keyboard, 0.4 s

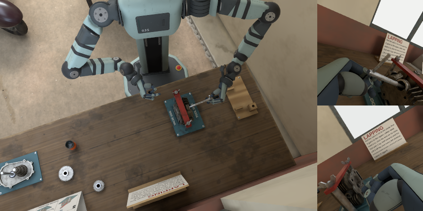R -28 1234 456, 97 17 -16, -16 1 -99, 0, tips 17 37 67, 15 40 104, 5 37 62, -8 34 55. L 203 1227 417, -90 30 -30, -32 0 95, 0, tips 13 -51 97, 19 -37 103, 3 -27 96, -9 -37 46. Base. Camera 1335, -2 95 31, 100 2 0

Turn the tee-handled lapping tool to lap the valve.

R> d1 L> a7 r1 s7 k17 e5 l6 B 0 0 0.1
